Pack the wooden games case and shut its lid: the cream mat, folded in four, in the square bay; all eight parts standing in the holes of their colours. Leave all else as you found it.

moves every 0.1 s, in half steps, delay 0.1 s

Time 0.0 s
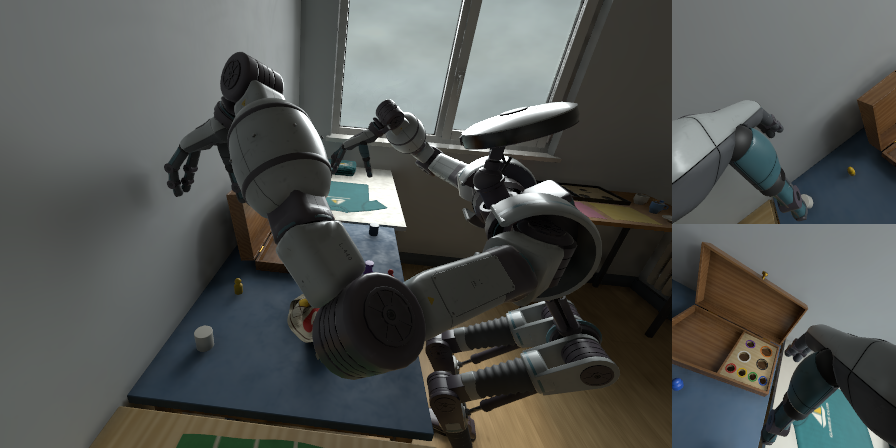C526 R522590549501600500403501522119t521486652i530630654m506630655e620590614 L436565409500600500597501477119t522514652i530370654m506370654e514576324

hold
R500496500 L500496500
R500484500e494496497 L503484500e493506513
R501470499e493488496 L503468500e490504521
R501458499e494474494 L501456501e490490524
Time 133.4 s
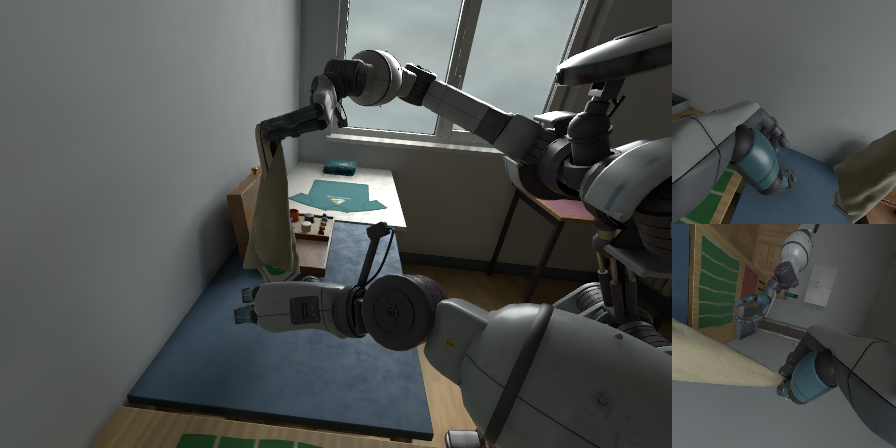C526 R468531411414538465538500407000t518548654i529559654m505560654e566517546 L480589355475558578595500530042t521473653i530411654m506411654e609560252

R491500508500468500500e473602498 L469510540500534497500
R493500507500464500500e471592484 L468510542500536497500
R496502504500462500500e469578477 L469512543502536496500e435540537
R497488503499462501500 L468498542503536500500e434538541
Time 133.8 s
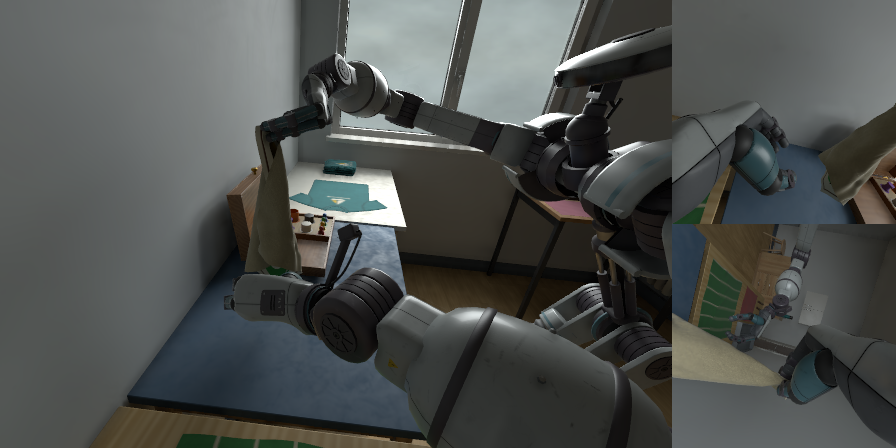C526 R468533412423539450555501416000t518547654i529559654m505560654e562532545 L475592363494558581599497510042t521473653i530411654m506411654e600565256

R496512504499464499500 L476522545500538497500
R494498503497464500500 L468508544501538499500
R493498504500464500500 L468510544502536496500
R493500501501464499500 L469510546502536496500
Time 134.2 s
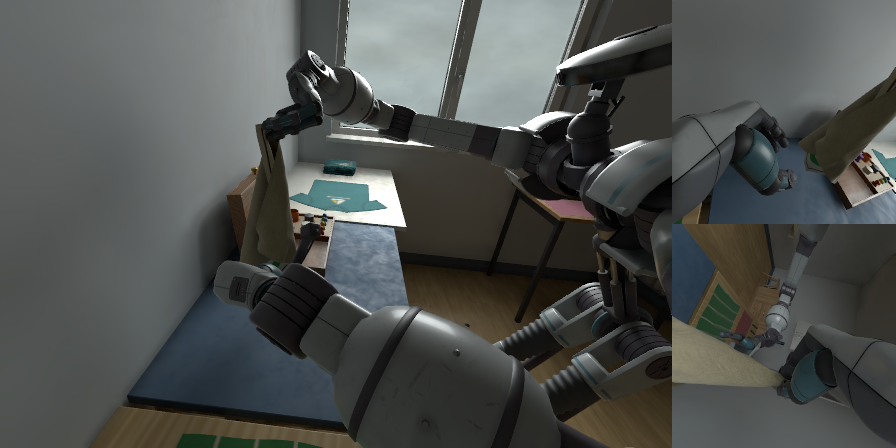C526 R468531412438537431575500434000t518547654i529559654m505560654e556542538 L470593371516557580598496483042t521473653i530411654m506411654e586574266

R493500501500466500500e466524441 L471508545500536497500
R494500500500472500500 L472510546500536497500
R496500501500480500500e476514457 L471510547500536497500
R499500501501488499500 L471512547500536497500
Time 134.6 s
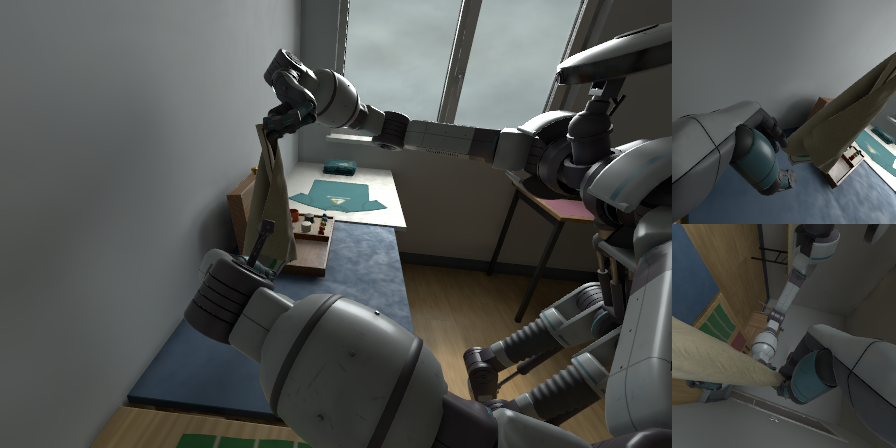C526 R467531412456537418588500453000t518547654i529559654m505560654e550547527 L464594380538556574591494458042t521473653i530411654m506411654e570580280

R500502500 L472508546500536497500
L478504538500530500500
L485504531500522500500
L493504515499512499500
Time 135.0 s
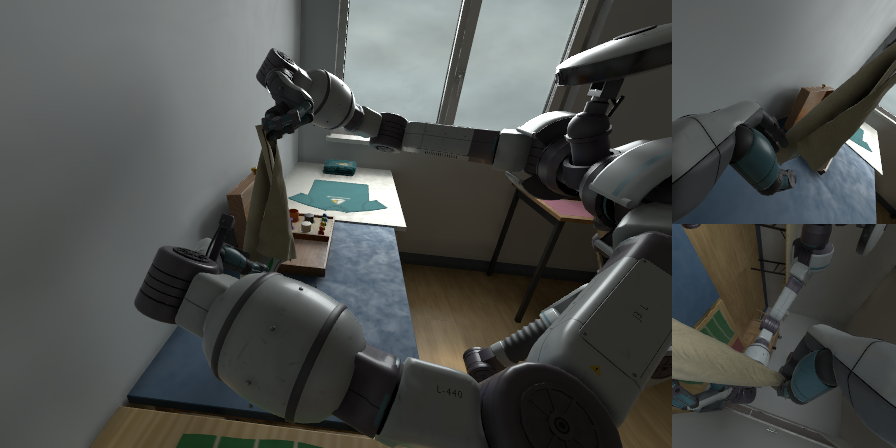C526 R467532412461538416591500458000t518547654i529559654m505560654e548548524 L459597390557555561576493435042t521473653i530411654m506411654e552582301

hold
hold
hold
hold
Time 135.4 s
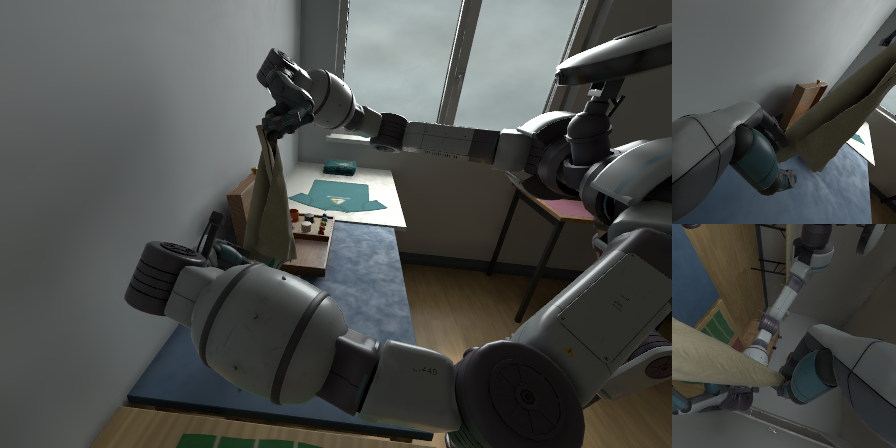C526 R467532412461538416591500458000t518547654i529559654m505560654e548548524 L459597391560554559574492433042t521473653i530411654m506411654e551582303

hold
hold
hold
hold
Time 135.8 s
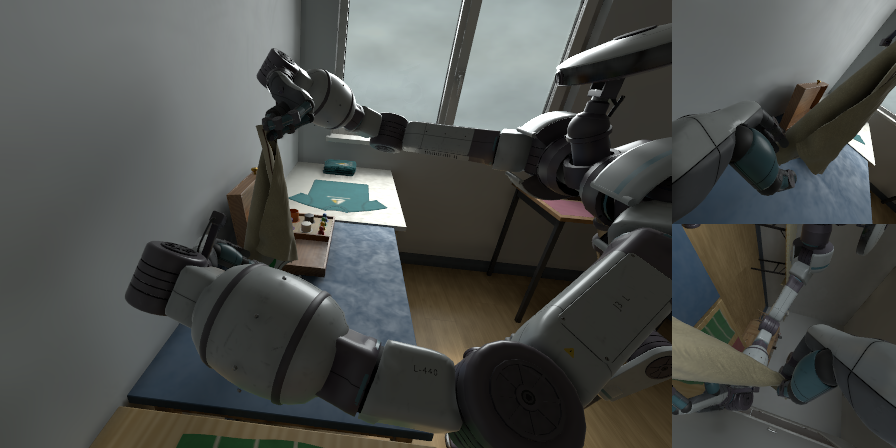C526 R467532412461538416591500458000t518547654i529559654m505560654e548548524 L459597391559555559574492433042t521473653i530411654m506411654e551581303

hold
hold
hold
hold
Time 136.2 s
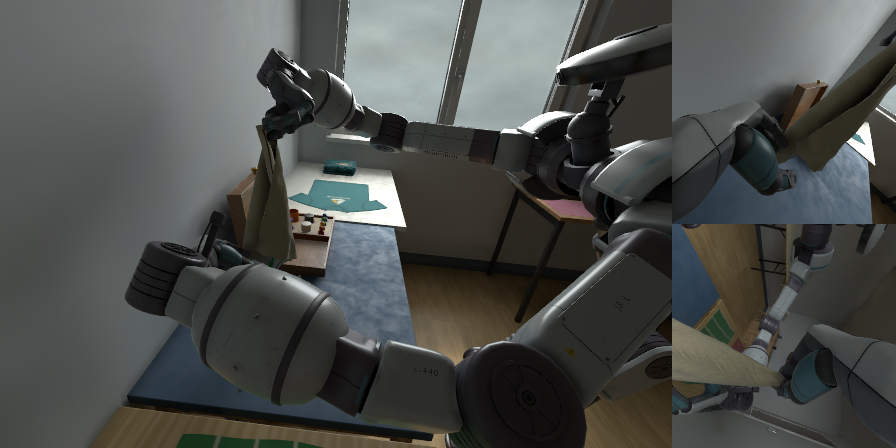C526 R467532412461538416591500458000t518547654i529559654m505560654e548548524 L459597391559555559574492433042t521473653i530411654m506411654e551581303

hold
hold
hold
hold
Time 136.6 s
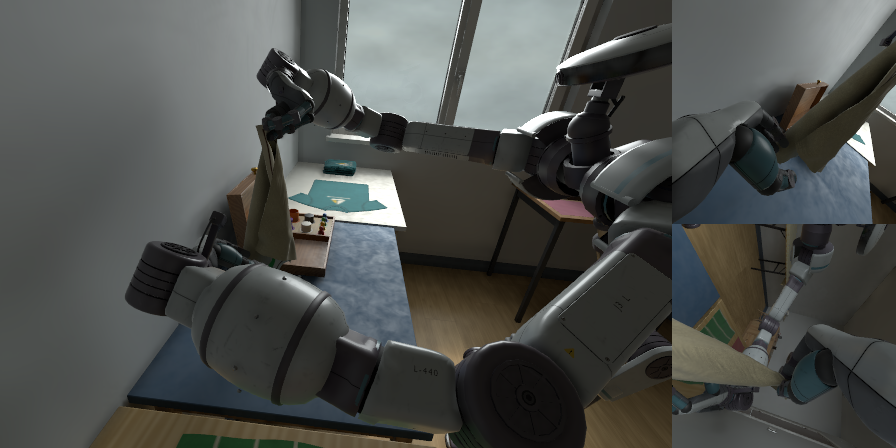C526 R467532412461538416591500458000t518547654i529559654m505560654e548548524 L459597391559555559574492433042t521473653i530411654m506411654e551581303

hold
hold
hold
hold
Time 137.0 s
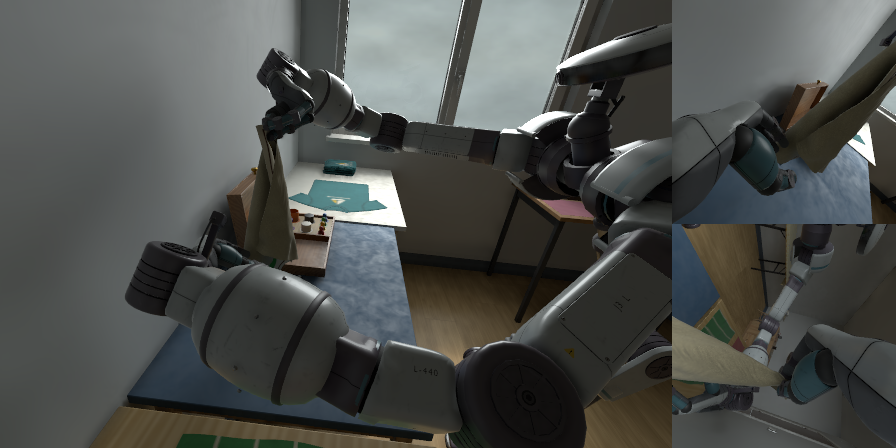C526 R467532412461538416591500458000t518547654i529559654m505560654e548548524 L459597391559555559574492433042t521473653i530411654m506411654e551581303

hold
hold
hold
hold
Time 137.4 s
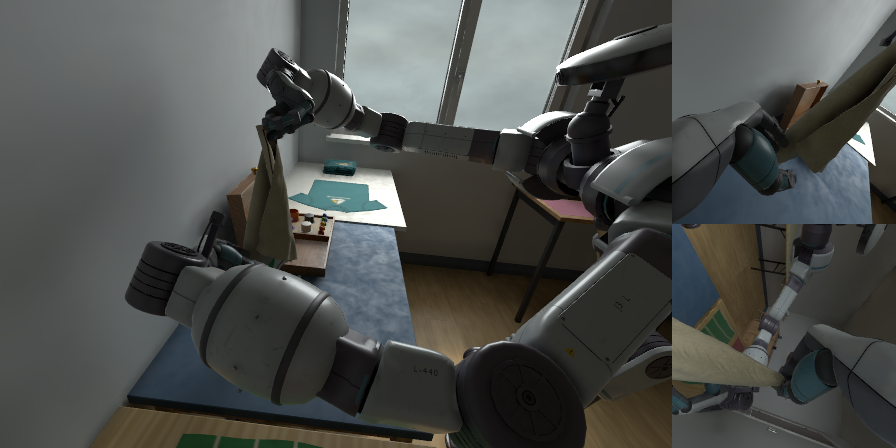C526 R467532412461538416591500458000t518547654i529559654m505560654e548548524 L459597391559555559574492433042t521473653i530411654m506411654e551581303

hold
L483474500e486478511
L466446499503502500500t500498500i500501500m500501500e467462529
L453418509508508500500t500495500i500504500m500505500e450452558
L454418519514516498500e440452585
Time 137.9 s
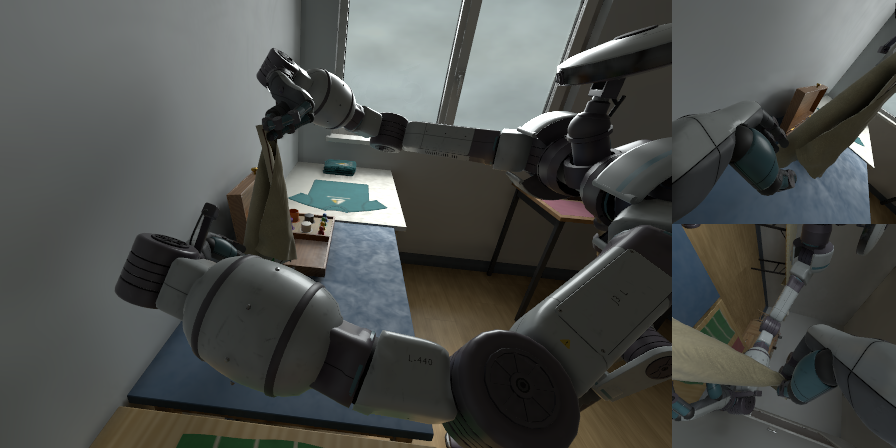C526 R468531412461538416591500458000t518547654i529559654m505560654e548547524 L455591390560554559574493433042t521473653i530411654m506411654e548578305

L461424523517518498500t500499500i500501500m501500500e440452593
L473446521514516498500t501495499i500503499m500501499
L487470512509510497500t500499500i500501500m500501500
Lt500497500i500502500
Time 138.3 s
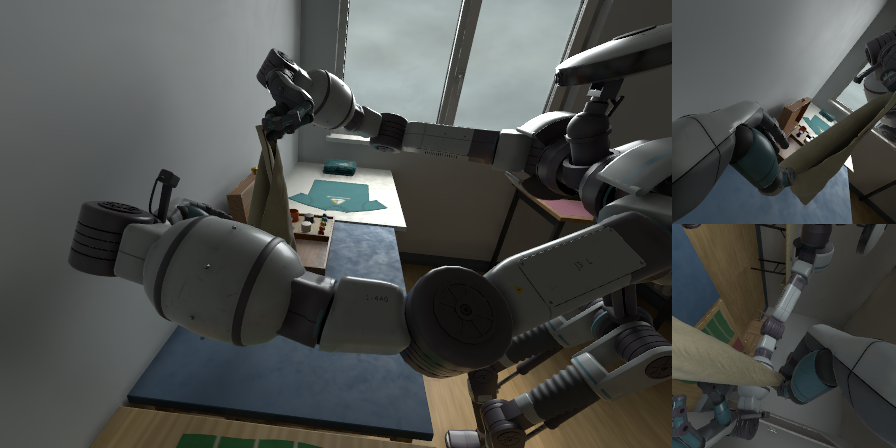C526 R467532412461538416591500458000t518547654i529559654m505560654e548548524 L447576395568546557565500424032t522468653i530415654m506414654e536567325

Lt500494499i500504499m500503500
Lt500501500i500500501m500500501
Lt500503501i500499501
Li500498501m500499500
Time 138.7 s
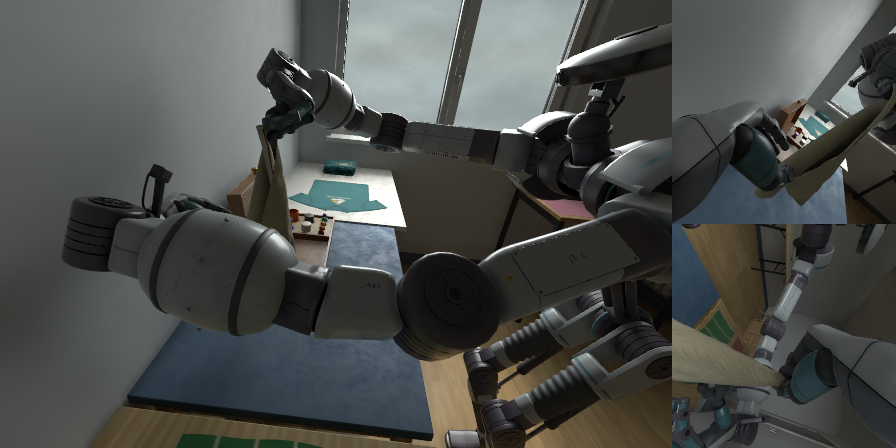C526 R468532412461538416591500458000t518547654i529559654m505560654e548548524 L448575394568545557564500423026t522464652i530418654m506416654e536567325

hold
hold
hold
hold
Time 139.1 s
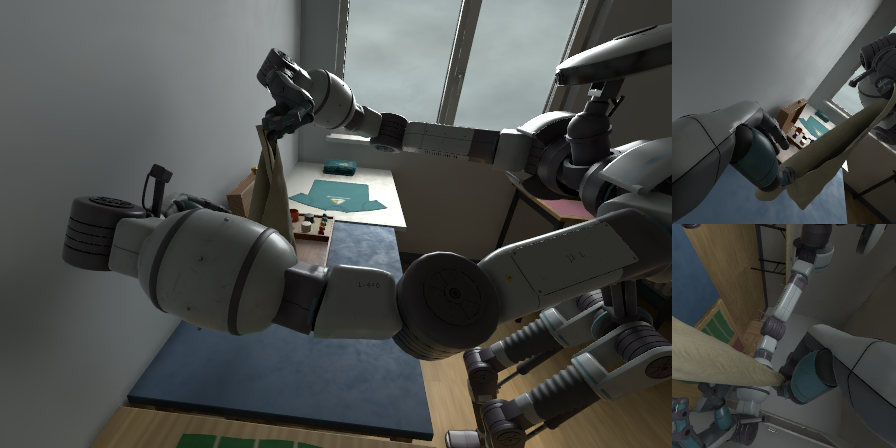C526 R467532412461538416591500458000t518547654i529559654m505560654e548548524 L448575395568546557564500423032t521469653i530416655m506416654e536567325

hold
hold
hold
hold
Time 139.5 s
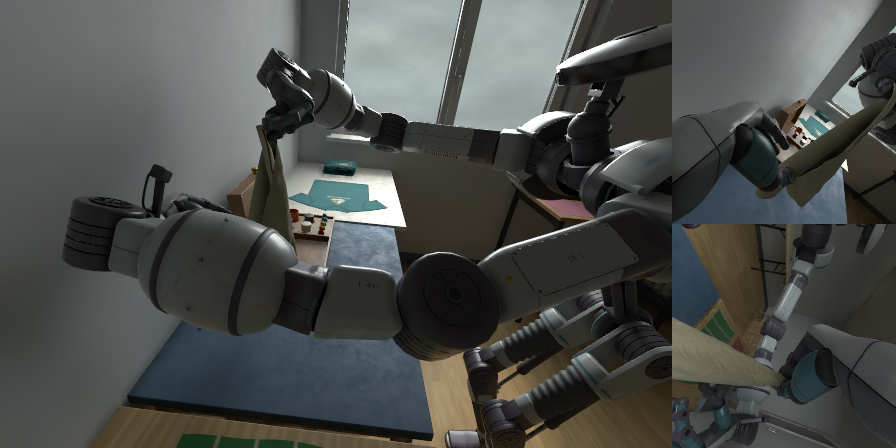C526 R467532412461538416591500458000t518547654i529559654m505560654e548548524 L448575395568546557564500423032t521469653i530416655m506416654e536567325

hold
L518486499t500497500i500503500m500503500
L541472500t500496499i500503499m500501500
L555464500t500492499i500505499m500502500
